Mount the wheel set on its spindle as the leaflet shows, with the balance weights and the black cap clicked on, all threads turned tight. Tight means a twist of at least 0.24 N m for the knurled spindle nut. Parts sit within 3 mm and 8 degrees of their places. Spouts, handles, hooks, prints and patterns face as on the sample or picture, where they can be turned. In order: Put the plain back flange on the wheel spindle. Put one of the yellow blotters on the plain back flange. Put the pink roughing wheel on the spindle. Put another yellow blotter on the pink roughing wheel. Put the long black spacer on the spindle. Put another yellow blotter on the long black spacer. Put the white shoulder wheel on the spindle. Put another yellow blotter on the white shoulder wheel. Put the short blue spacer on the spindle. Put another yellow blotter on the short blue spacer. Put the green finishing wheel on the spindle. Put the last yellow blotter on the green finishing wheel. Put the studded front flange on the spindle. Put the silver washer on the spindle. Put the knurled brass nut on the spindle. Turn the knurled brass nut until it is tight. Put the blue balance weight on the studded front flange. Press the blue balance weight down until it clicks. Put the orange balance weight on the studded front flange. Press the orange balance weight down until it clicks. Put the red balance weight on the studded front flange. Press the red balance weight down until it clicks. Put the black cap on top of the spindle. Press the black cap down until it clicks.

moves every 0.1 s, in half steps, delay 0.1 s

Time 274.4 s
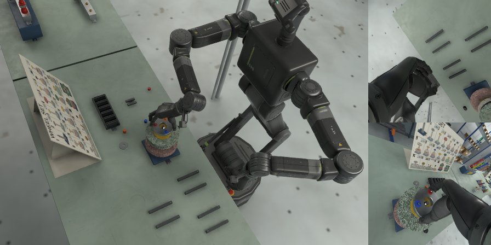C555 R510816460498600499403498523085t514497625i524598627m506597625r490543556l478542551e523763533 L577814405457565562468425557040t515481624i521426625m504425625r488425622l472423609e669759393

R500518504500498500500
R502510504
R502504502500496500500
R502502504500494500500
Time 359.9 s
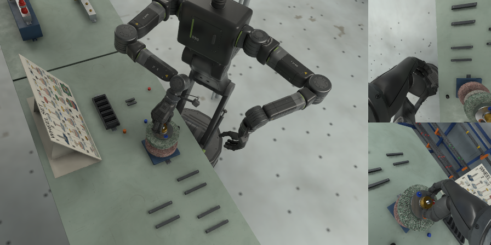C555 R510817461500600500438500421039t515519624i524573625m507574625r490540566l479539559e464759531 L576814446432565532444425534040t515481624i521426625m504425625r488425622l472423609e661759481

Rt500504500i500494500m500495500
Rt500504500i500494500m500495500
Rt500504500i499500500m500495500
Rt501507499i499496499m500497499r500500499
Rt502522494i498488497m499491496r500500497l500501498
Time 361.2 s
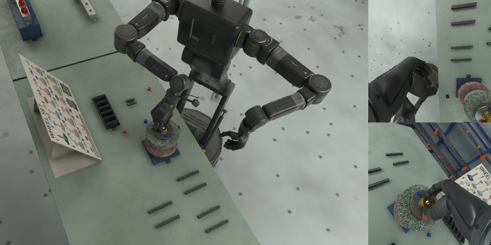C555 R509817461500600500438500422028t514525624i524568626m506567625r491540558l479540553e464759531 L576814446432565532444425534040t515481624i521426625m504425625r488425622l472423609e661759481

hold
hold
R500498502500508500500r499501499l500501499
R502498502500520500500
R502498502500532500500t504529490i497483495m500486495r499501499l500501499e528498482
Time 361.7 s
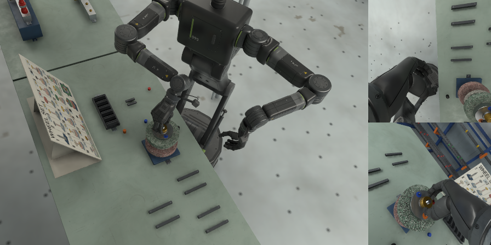C555 R509817460500600500434499425028t513525624i525567626m506567625r490542557l478541551e465760531 L576814446432566532444425534040t515481624i521426625m504425625r488425622l472423609e661759481

R502498500500538500500t506533488i497482494m500484494r500501499
R500496500500542500500t509536486i497480493m499481492
R500496502500544500500t511538484m498480491r500501499
R500498502500548500500i496481493
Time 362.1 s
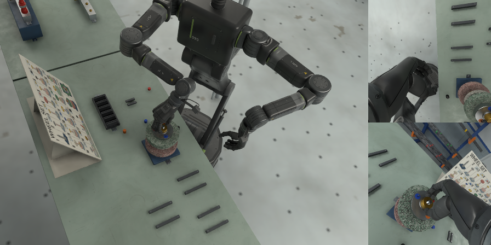C555 R510817460500600500416500445026t509526624i526565625m506568625r490543556l478542551e472760527 L576814446432565532444425534040t515481624i521426625m504425625r488425622l472423609e661759481

R498498502500550500500t514538484
R498496502500550500500
R498496504500546500500e542506483
R498496506500540500500t519537484
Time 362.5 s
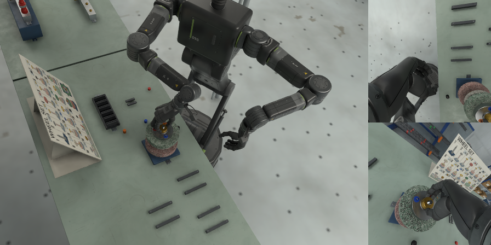C555 R510817459500600500403500474025t505527623i525564625m505568625r490543556l478542551e479763523 L576814446432565532444425534040t515481624i521426625m504425625r488425622l472423609e661759481

R498496506500530500500
R497498508500520500500t521537484m500478491
Rt523538484
hold
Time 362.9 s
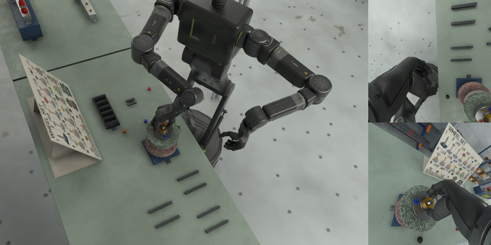C555 R510817459500600499401500487024t505527623i525563625m506569626r490543556l478542551e482763522 L576814446432565533444425534040t515481624i521426625m504425625r488425622l472423609e661758481

Rt524538483i495483493m499477490
hold
R497496510t514520495i497491497m500488496
R497496512500500500500t499500500i501500500m501500500
R497496514500496500500t500499500i500501500m500501500
R497496512502490500500t500499500i500501500m499501500
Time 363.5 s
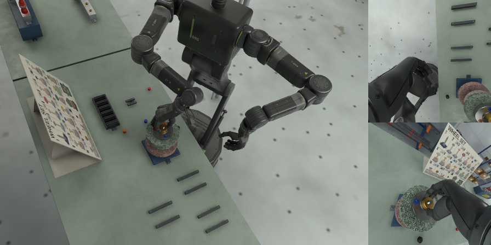C555 R510817460500600499401499486028t505525623i527566625m507570626r490543556l478542551e481763523 L576814446432565532444425534040t515481624i521426625m504425625r488425622l472423609e661758481

R497496508502482500500t500499500i499501500m499502500
R500498504500476500500t500498500i499500500m500503500
R500498502500466500500t504492500i499507499m500507499r500499504l500499503
R500500502500452500500t507494500i499508499m500505499e467486513
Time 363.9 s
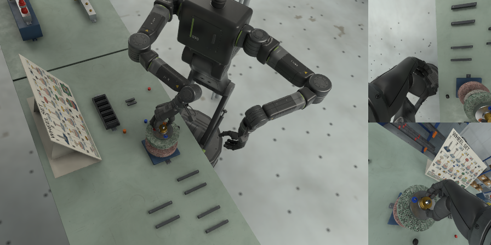C555 R509817461499600500405499470035t506522623i526570625m506574626r490542557l478541551e478762524 L575814446432566532444425534040t515481624i521426625m504425625r488425622l472423609e661758481

R500500502500454500500t507496501i498507500m500501500r500498507l501498506
Rt505500501i498502500
Rr500501503l500500503
Rt502501500r500500502l500500502
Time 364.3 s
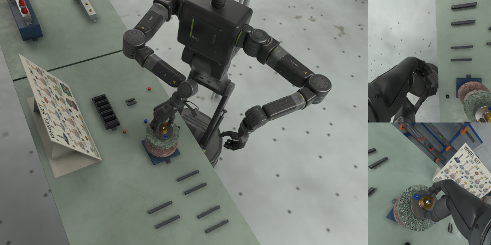C555 R510817461499600500413499451042t513518624i524576625m506575626r490541563l479540557e473761526 L575814446432566532444425534040t515481624i521426625m504425625r488425622l472423609e661758481

Rr500500502l500500502
Rt501500500r500499502
hold
Rt501504501i500496501m501495500
Rt500505500
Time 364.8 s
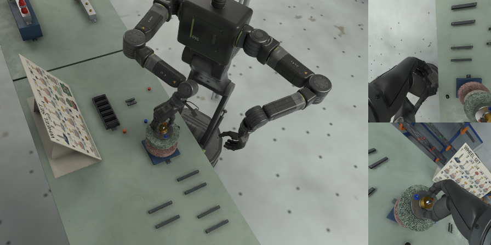C555 R510817460499600500412499452041t515519624i524575625m506575626r490540566l478540559e473761526 L576814446432565532444425534040t515481624i521426625m504425625r488425622l472423609e661758481

Rt500505500i500496500m500494500
Rt500505500i500494500m500494500
Rt500505500i500494500m500494500
Rt500501500i500499500m500498500
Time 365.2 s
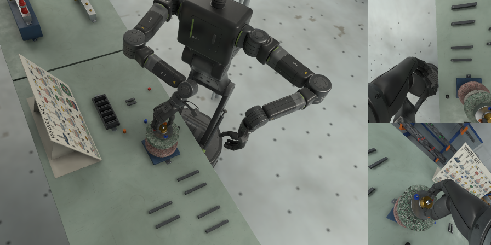C555 R510817460499600500412499452031t515523625i524570626m506569626r490540566l478540559e473761526 L576814446432565532444425534040t515481624i521426625m504425625r488425622l472423609e661758481

R500498504t501515496i499494498m499492497r500500499l501500499
R500498504t503530490i498487496m499486494r500500497l501500498
Rt505539483i498481494m499481491l501500497
Rr500500497
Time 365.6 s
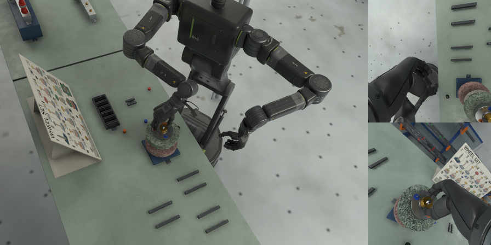C555 R510817461499600500412499452027t515526624i524568625m506567626r490540563l479540557e473761526 L576814446432565532444425534040t515481624i521426625m504425625r488425622l472423609e661758481

Rt504538484i497480494m500479491r500500497l500500498
Ri496480493l500500498
Rr500500497l500500498
hold
Rt504539483m498480491r500501497l500501498
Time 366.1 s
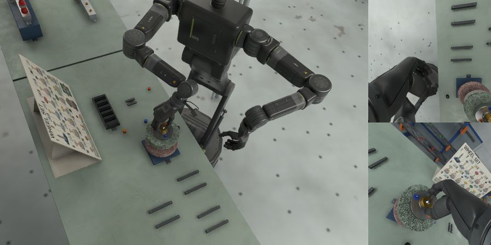C555 R510817461499600500412499452027t515526624i524568625m507567626r490540559l479540554e473761526 L576814446432565532444425534040t515481624i521426625m504425625r488425622l472423609e661758481

hold
R498498502500508500500
R498498502500520500500t505538483r500501498l500501498
R498496502500532500500
R498496502500540500500
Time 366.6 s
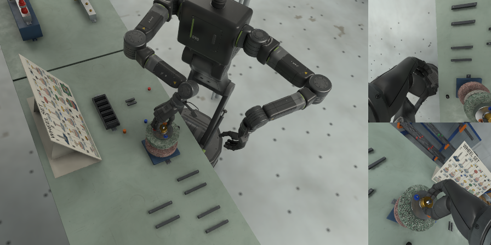C555 R510817460500600500409499459027t512526624i523568625m505567626r490542557l478541551e476761525 L576814446432565532444425534040t515481624i521426625m504425625r488425622l472423609e661758481

R498496502500542500500i498481494r499502499
R498496504500542500500t511539483
R500496506498530500500
R500496506498520500500t516539483i497484494m499479490
